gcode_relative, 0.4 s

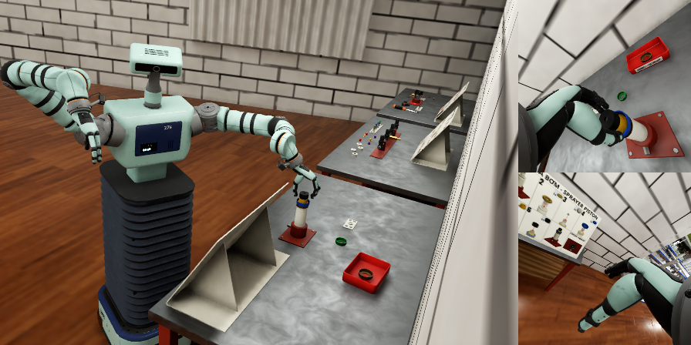R 421 -337 352, 0 0 -100, 100 0 0, 81, tips 13 -10 103, 18 89 104, 3 90 105. L 617 322 172, 0 0 -100, -61 -79 0, 45, tips 13 -10 105, 17 -67 105, 4 -68 105. Base. Camera 1616 -657 850, -72 56 -40, 57 81 10

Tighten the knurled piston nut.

T1 G91 G1 X-0.3 Y-0.3 Z0.1
T2 G91 G1 X-1.0 Y-0.8 Z1.0 A0.0 B0.0 C0.0 S44.1
